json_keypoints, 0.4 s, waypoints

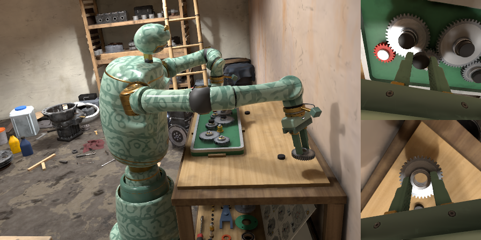R 703 -369 98, 18 -15 -97, -64 -77 0, 33. L 415 125 99, 1 1 -100, -10 -100 -1, 27. Base. Camera 470 -1356 617, -16 92 -36, 99 13 -11
{"right": {"points": [682.3, -350.9, 214.8, 720.2, -348.8, 98.0, 686.4, -389.2, 98.1]}, "left": {"points": [414.8, 124.2, 219.0, 413.2, 102.1, 98.8, 417.7, 148.6, 99.3]}, "base": [0.0, 0.0, 0.000]}

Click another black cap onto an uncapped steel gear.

{"right": {"points": [681.9, -350.2, 216.2, 716.7, -352.0, 99.5, 689.4, -384.7, 99.6]}, "left": {"points": [410.6, 117.2, 219.2, 409.4, 99.4, 99.1, 413.0, 136.1, 99.3]}, "base": [-0.1, 0.0, 0.000]}
